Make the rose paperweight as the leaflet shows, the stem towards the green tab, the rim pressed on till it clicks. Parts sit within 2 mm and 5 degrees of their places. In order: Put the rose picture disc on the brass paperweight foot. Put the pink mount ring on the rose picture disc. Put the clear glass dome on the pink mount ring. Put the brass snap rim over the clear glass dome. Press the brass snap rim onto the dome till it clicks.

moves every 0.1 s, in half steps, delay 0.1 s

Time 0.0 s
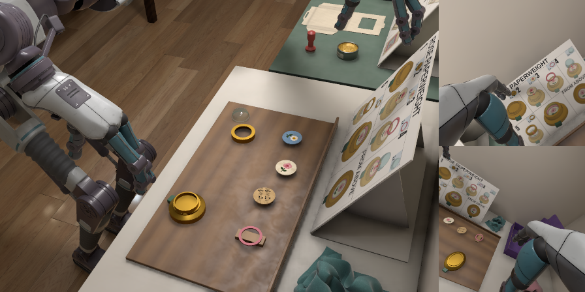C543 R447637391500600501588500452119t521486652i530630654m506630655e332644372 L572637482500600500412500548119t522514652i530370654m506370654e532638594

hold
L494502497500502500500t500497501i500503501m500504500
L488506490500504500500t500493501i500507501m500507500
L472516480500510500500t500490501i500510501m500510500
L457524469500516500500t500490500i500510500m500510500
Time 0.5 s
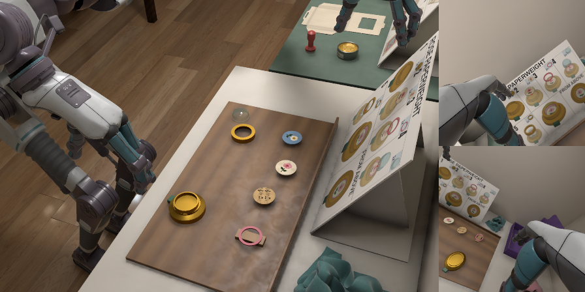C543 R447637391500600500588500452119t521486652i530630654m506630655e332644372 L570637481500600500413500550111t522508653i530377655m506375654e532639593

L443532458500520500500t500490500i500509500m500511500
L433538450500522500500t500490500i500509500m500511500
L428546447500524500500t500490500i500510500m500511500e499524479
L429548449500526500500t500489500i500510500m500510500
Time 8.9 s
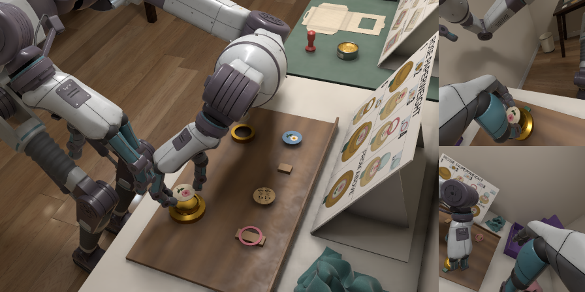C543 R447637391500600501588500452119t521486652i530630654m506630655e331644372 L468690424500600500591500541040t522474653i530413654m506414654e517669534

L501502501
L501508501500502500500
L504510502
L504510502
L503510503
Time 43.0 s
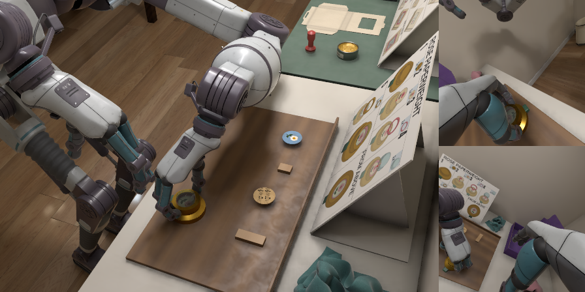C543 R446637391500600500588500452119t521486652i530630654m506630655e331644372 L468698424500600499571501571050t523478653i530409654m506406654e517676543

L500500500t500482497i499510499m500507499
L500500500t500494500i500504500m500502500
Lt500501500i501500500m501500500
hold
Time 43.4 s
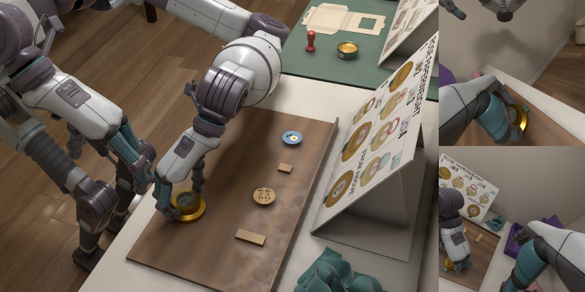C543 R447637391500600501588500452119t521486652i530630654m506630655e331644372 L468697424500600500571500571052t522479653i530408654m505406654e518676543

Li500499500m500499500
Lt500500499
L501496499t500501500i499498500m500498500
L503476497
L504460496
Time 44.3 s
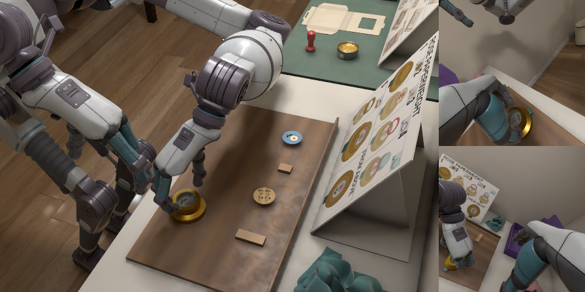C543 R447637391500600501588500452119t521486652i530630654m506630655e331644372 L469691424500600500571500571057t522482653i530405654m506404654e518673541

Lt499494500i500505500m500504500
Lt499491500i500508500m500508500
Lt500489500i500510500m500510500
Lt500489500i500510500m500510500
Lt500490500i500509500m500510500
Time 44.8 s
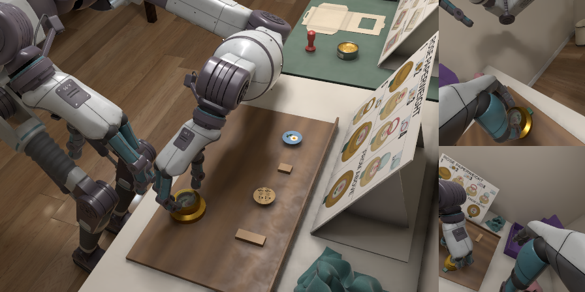C543 R447637391500600501588500452119t521486652i530630654m506630655e331644372 L469691424500600500571500571040t521473653i530413654m506412654e518673541

Lt500497500i500504500m500504500
Lt500501500i500500501
Lt500498499i500501500
Lt500495498i500502499
hold
Lt500496499i500503499m500503499
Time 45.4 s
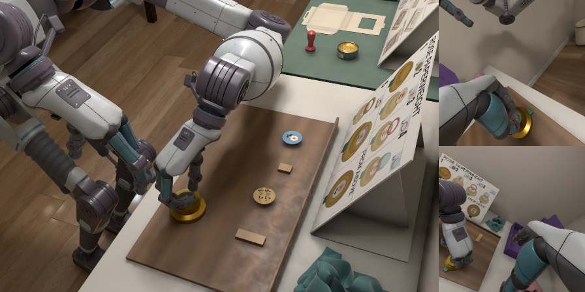C543 R447637391500600501588500452119t521486652i530630654m506630655e331644372 L469691424500600500571500571024t521465652i530421654m506419654e518673541

Li500504499
Lt500496500
Li500503500
Lt500497500i500501500
L500508500t500499500m500501500
L500514500t500501500i500499500m500499500
L500520500
L500526500t500501500i500499500m500498500
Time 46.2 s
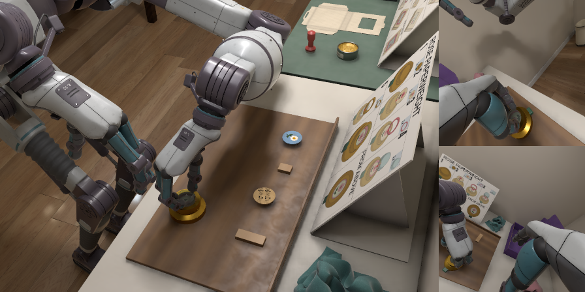C543 R447637391500600500588500452119t521486652i530630654m506630655e331644372 L468692424500600500571500571025t521466653i530421654m506419654e518673541

L503528500t500499499m500499500
L503532500e500508508
L503536500
L503540500
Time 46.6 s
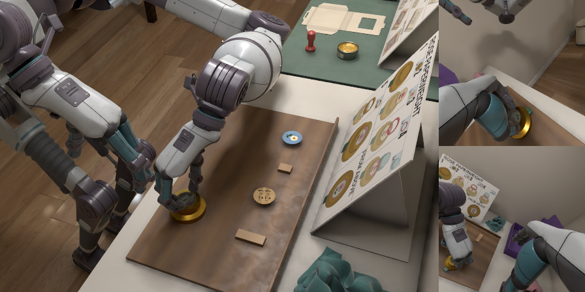C543 R446637391500600500588500452119t521486652i530630654m506630655e331644372 L468693424500600499571501571029t521469652i530420654m506417654e518673542

Lt501498500i500499500
Lt501495500i500501500m500501500
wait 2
L503518500
L503500500
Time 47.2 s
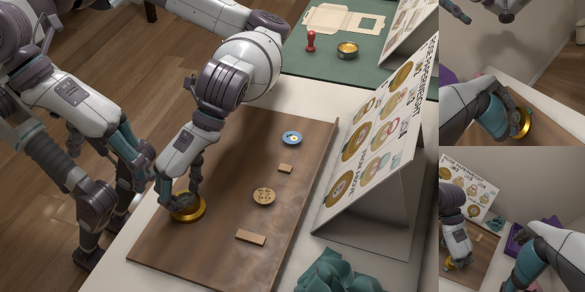C543 R446637391500600500588500452119t521486652i530630654m506630655e331644372 L468693424500600499571501571030t521469652i530419653m505417654e518673542

L501494499
L501494499t500497500
Lt500499500i500501500m500501500
L500498500t499501500i500499500m500499500
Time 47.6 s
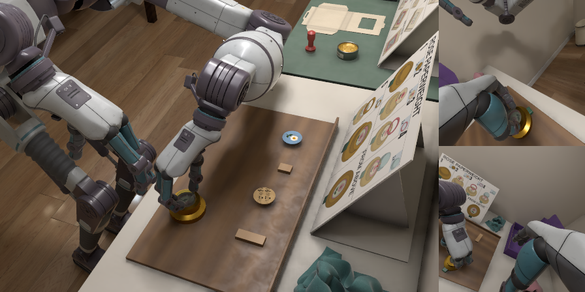C543 R447637390500600501588500452119t521486652i530630654m506630655e331644372 L469692424500600500571500571029t522467653i530419654m505417654e518673541

L500500500t499502500m500498500
Lt500503500i500498500m500498500
Lt500503500i500496500m500496500
Lt500507500i500492500m500493500
Lt500509500i500489500m500491500
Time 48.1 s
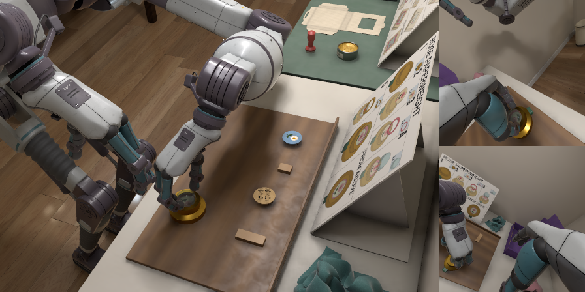C543 R447637391500600501588500452119t521486652i530630654m506630655e331644372 L469692424500600500571500571034t521470653i530417654m505415654e518672541

Lt500511500i500488500m500489500
Lt500508500i500491500
hold
hold
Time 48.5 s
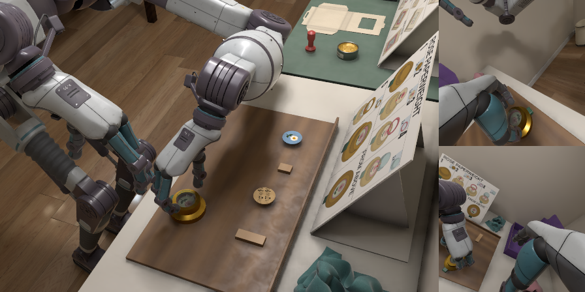C543 R447637391500600501588500452119t521486652i530630654m506630655e331644372 L469692424500600500571500571058t521481653i530403654m505402654e518672541

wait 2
L500502500
L500512500
L500524500
L500522500
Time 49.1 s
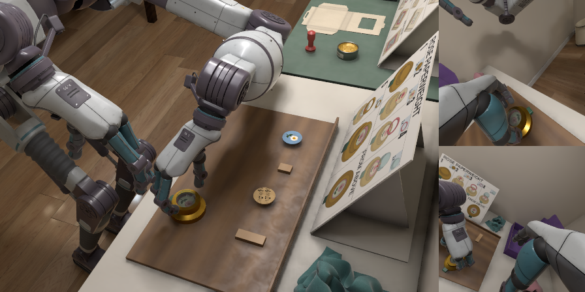C543 R447637391500600501588500452119t521486652i530630654m506630655e331644372 L469693424500600500571500571061t521483653i530401654m505401654e518673542

L500514500
L500506500
hold
Lt500497500i500501500m500501500
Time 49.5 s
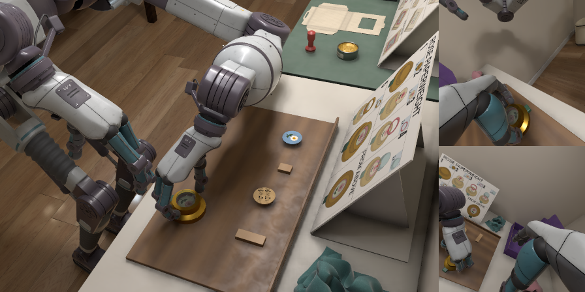C543 R447637391500600501588500452119t521486652i530630654m506630655e331644372 L469696424500600500571500571061t521483653i530401654m505401654e518675542

Lt500494500i500505500m500505500
hold
Lt501500500i500504500m500505500
Lt500499500i499500500m501500500
Lt501490499i499505500m501502499
Lt501481497i500510499m500505499
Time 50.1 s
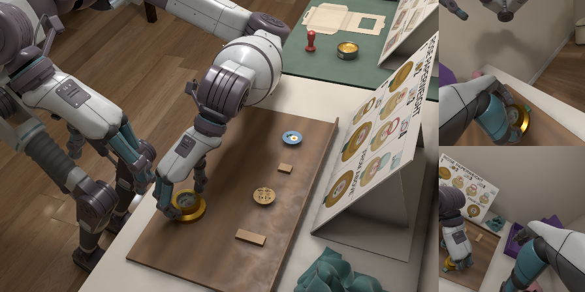C543 R447637391500600501588500452119t521486652i530630654m506630655e331644372 L469696424500600500571500571055t521481653i530405654m506405654e518675542

Lt501475496i500514498m500507499
Lt501477496
Lt501476495i499515497m501509498
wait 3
L500498500
hold
hold
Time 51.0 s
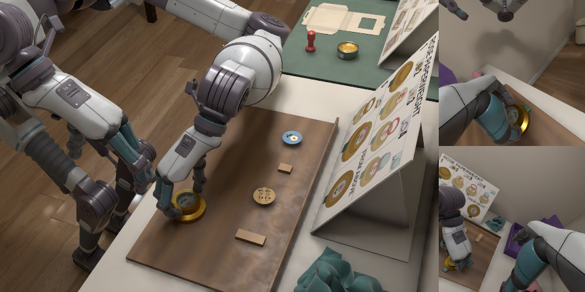C543 R447637391500600501588500452119t521486652i530630654m506630655e331644372 L469696424500600500571500571051t522478653i530407654m506406654e518675542

hold
L499496499
hold
L500496500
L500496500
Lt500476496i500515498
hold
L500500500
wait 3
Lt500480496i499512498m500508498
Lt500491499i500505499m500503499
Lt500501500i500499500m500499500
hold
Lm500499500
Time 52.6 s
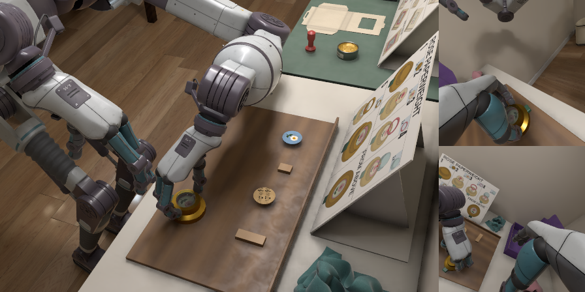C543 R447637391500600501588500452119t521486652i530630654m506630655e331644372 L469696424500600500571500571054t522480654i531405655m505405654e518675542

Lt500501500i500499500
Lt500502500i500498500m500498500
Li500498500m500497500
Lm500498500
Lm500501500
Li499500500
Lt500501500i499499500m501500500
L500490500t500504500i499495500m500495500
L500478500t500506500i500493500m500493500
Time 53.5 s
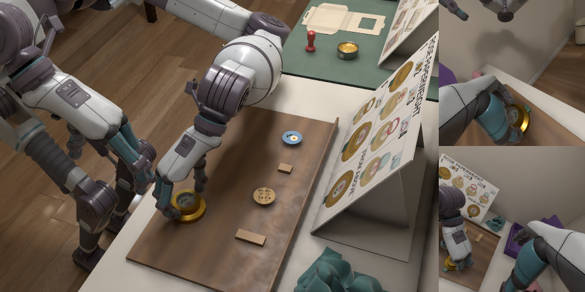C543 R447637391500600501588500452119t521486652i530630654m506630655e331644372 L469696424500600500571500571059t522482654i530402655m506402655e518675542

L500456500
L500438500
L499418499
L500406500
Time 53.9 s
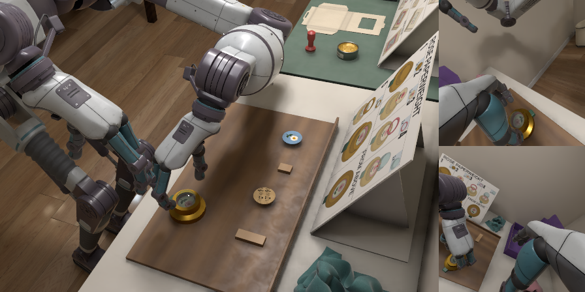C543 R447637391500600501588500452119t521486652i530630654m506630655e331644372 L469685424500600500571500571071t522487654i530396655m506396654e519671541

L500408500e512442480
L500422500
L499444499
L500464500
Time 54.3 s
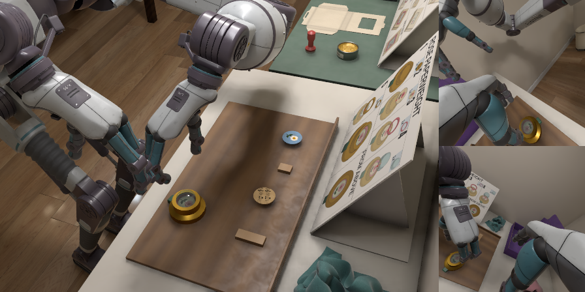C543 R447637391500600501588500452119t521486652i530630654m506630655e331644372 L468667424500600500571500571071t522488654i530396655m506396654e521660537

L500482500
hold
hold
hold
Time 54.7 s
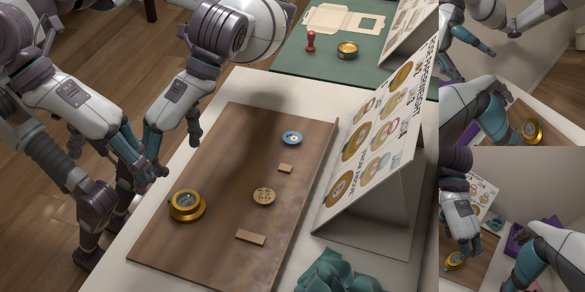C543 R447637391500600501588500452119t521486652i530630654m506630655e331644372 L468663424500600500571500571071t522488654i530396655m506396654e521657535

hold
hold
hold
hold
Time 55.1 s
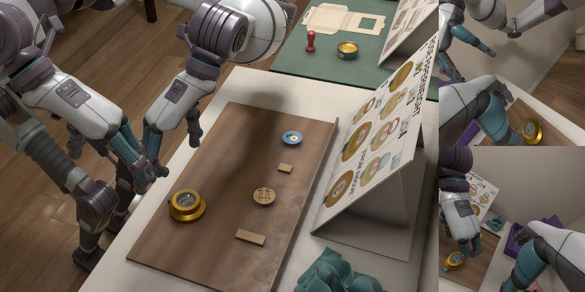C543 R447637391500600501588500452119t521486652i530630654m506630655e331644372 L468663424500600500571500571071t522488654i530396655m506396654e521657535

hold
hold
hold
hold
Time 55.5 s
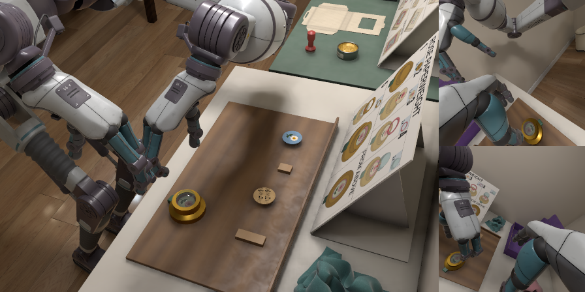C543 R447637391500600501588500452119t521486652i530630654m506630655e331644372 L468663424500600500571500571071t522488654i530396655m506396654e521657535

done
